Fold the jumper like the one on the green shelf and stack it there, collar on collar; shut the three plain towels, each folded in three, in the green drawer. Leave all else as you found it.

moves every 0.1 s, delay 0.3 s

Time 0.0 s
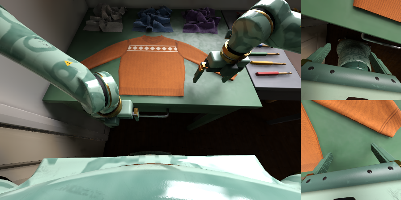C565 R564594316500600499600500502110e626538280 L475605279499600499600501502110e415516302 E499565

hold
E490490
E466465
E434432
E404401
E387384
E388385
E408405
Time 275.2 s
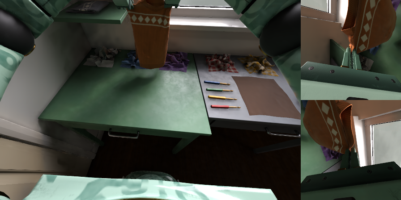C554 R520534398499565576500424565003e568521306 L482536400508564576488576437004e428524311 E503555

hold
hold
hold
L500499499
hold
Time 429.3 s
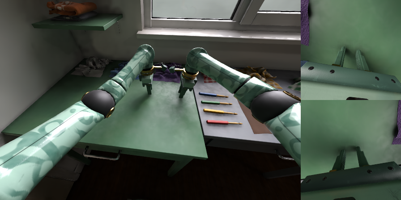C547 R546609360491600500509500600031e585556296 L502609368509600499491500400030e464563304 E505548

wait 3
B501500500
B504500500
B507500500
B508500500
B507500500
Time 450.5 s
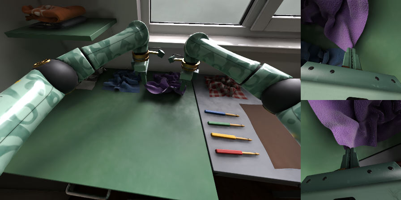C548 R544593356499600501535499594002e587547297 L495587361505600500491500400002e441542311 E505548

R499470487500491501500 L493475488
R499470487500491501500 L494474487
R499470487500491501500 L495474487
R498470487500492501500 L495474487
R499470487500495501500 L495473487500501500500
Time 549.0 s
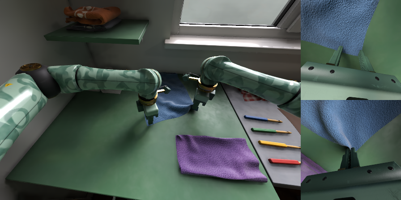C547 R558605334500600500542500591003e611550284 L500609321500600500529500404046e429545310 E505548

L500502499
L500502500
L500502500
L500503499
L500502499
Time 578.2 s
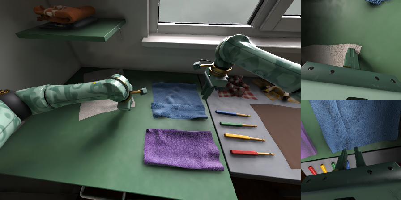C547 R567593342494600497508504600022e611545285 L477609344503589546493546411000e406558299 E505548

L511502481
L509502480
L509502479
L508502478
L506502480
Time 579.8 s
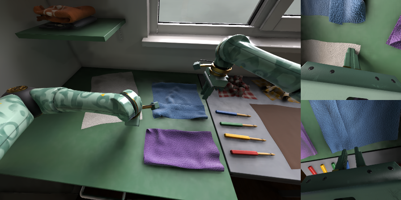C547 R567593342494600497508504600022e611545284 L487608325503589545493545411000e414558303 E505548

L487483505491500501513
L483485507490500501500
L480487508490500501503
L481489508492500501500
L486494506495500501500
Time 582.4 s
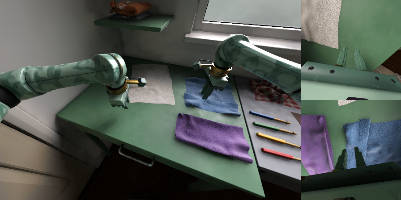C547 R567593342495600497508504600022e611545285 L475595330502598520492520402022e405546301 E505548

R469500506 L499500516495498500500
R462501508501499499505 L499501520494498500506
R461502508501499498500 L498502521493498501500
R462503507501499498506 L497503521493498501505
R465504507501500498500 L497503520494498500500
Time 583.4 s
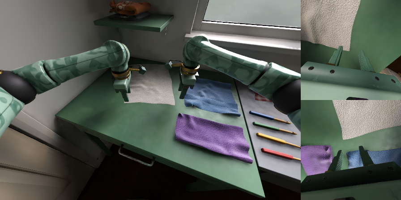C547 R540596348499600498507502600046e590545296 L474597346501600503497503400046e413547305 E505548

R493509501 L498506505
L499502501
hold
hold
R503501500 L499501500
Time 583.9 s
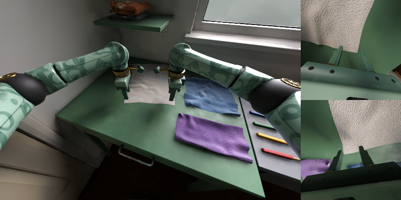C548 R530602350500600499506501600046e581548299 L471602352501600499499499400046e417549306 E505548

R505503500 L499502501500500501500
R506505500501500500500 L499504502
R505506500 L499507502
R503508499 L499509501
R501509499 L500509500
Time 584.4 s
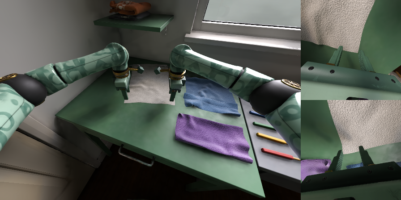C547 R531603350500600499506501600046e582549298 L471603353500600499499499400046e417550306 E505548

R500508499 L500508499
R500506500 L500506499
R500503500
hold
hold
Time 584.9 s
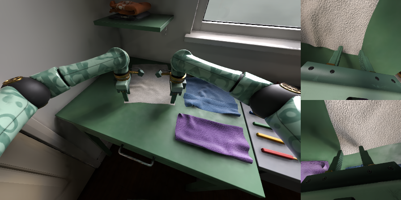C547 R532607350500600500506500600046e583552298 L471608353500600499499499400046e417552306 E505548

hold
hold
hold
R499499499
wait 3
R500500499 L500500499
R500501499 L500502499
R500502499 L500503500
R500502500 L500502500
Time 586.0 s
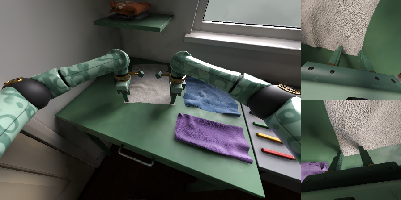C547 R532608350500600500506500600046e582552298 L471608353500600499499499400046e417553306 E505548

R500502500 L500502499
R500502499 L500503499
R500502499 L500503500
R501503500 L500502500
L500503499
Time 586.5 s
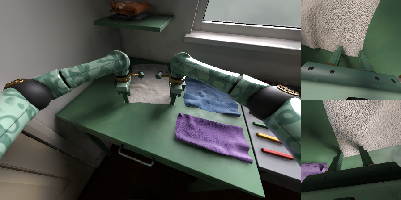C547 R532610350500600500506500600046e582553298 L471610353500600499499499400046e417554305 E505548

hold
hold
R500503500500500499497 L500502500500500500497
hold
R501502501500500500497 L500503501500500500497
R501502502 L500503502
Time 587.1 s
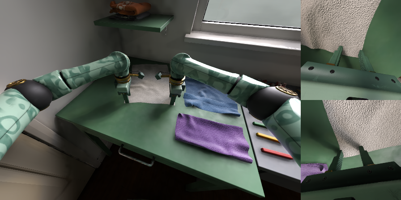C547 R532610351500600500506500600046e582553298 L471611354500600500499500400045e418554306 E505548

R501502502501500500497 L499502502500500500497
R500502502 L499502502
R500503502500500500496 L499503502500500500496
R500502503 L500503502
R501502502500500500496 L500502502500500500497
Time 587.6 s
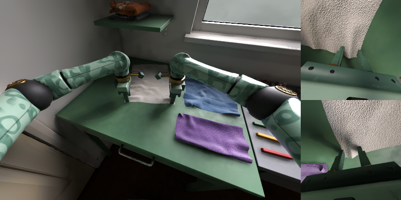C547 R532610351500600500506500600037e582553298 L471610354500600500499500400037e418554306 E505548

R501502502 L500503503
R501502502500500500497 L499503502500500500496
R500503502 L499502502
R500503502500500499496 L499503502500500500497
R501502502
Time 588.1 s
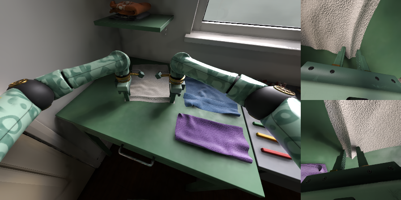C547 R532610352500600500506500600027e581553298 L471610356500600500499500400026e419554306 E505548

R501502502501500500497 L499503502500500500496
R501503503
R500503502500500500496 L500503502500500501497
R500503502 L500503502
R500503502500500500497 L500503502500500500496
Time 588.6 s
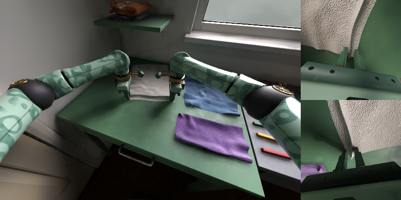C547 R532610353500600500506500600020e580553298 L471610356500600500499500400019e419554306 E505548

R500502502 L499503502
R501503502500500500494 L499503502500500500494
R501503503500500500494 L500503503500500500494
R500503502500500500495 L500503502500500500495
hold
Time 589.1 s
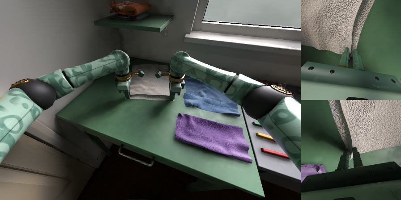C547 R532610354500600500506500600005e579553299 L471610357500600500499500400003e420554307 E505548

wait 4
R501497499 L499496499500501500500
R501490498 L499489498500503499500
R500481495500500501500 L500480495500503498500
R499474492 L500473491501503498500
R499472489500500501500 L498471489
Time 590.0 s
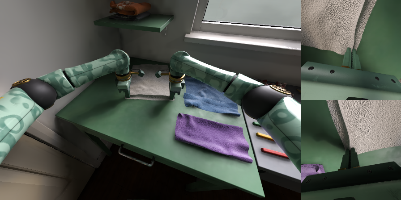C547 R532610354500600500506500600003e579553298 L471610357500600500499500400002e420554306 E505548

R498473487500500501500 L497473488499502499500
R497474484500500501500 L497475486
R497476482499500501500 L497476483
R497478480499500501500 L497478481
R496480479498500501500 L497480480498501499500
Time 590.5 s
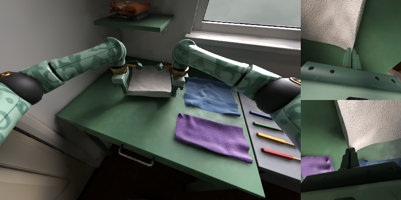C547 R532597350498600501506499600003e584546298 L470597353503600500494500400002e415547305 E505548

R496483476498501501500 L496483478
R496485475497501501500 L495485476498501499500
R497488478498500501500 L496488478498500499500
R497492483498500501500 L497492484498500500500
R498496490 L499496491
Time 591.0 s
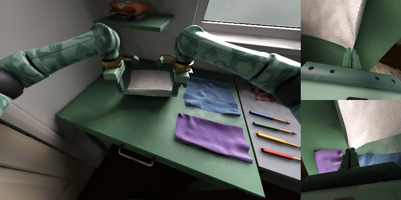C548 R530585338496600499507501600003e591538296 L468585342504600498493499400002e406539302 E505548

hold
L500500499
hold
hold
hold
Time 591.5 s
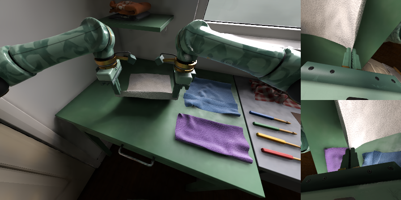C547 R529582332495600497507503600003e593536296 L467582336504600496493497400002e404537301 E505548

R500505502499499501500 L500505501499500499500
R501510505498498502500 L500510501498499498500
R501512506498498502500 L501513502497498498500
R501511505499498501500 L501511502
R500506503 L500506500
L500501500500500500500
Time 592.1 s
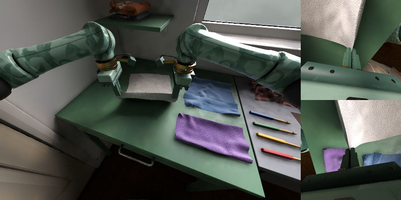C548 R529585333493600494505506600003e592538296 L467585337506600494494495400002e404539301 E505548

hold
hold
hold
hold
B502500500
B506500500
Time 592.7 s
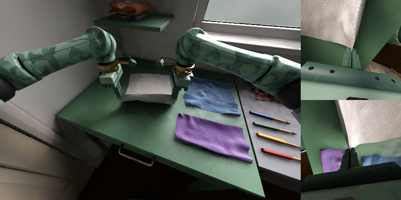C547 R529588335493600494504507600003e592540296 L468588337507600493495493400002e405541301 E505548

B510501500
L500500500 B513501500
B515500500
B516500500
B516501500
B515501500
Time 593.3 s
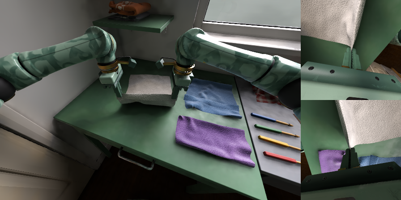C547 R529588335493600494504507600003e592540296 L468588337507600493495493400002e405541301 E505548

B513501500
B510500500
B507500500
hold
hold
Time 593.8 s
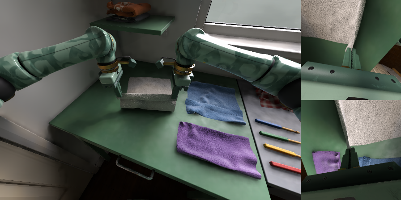C548 R529588335493600494504507600003e592540296 L468588337507600493495493400002e405541301 E505548

hold
hold
hold
R500500499
hold
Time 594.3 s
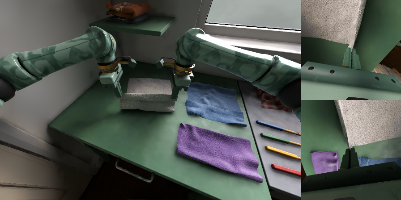C547 R529588335493600494504506600003e592540296 L468588337507600493495493400002e405541301 E505548

hold
hold
R500503502498500500500 L500503502499500500500
R500506506497500500500 L501506506497500500500
R500511510495499500500 L501511510495500500500
R501514513493499501500 L501514512494500501500
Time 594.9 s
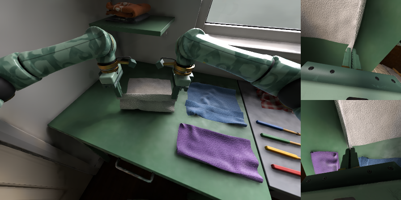C547 R529588335493600493504507600003e592541296 L468588337507600493495493400002e404541301 E505548

R501515515493500501500 L501515514493500501500
R501515515494500500500 L501515514493500500500
R500515514494499500500 L501516513494501500500
R500515513494499500500 L501516513494501500500
R501517511495500500500 L501517512495500500500
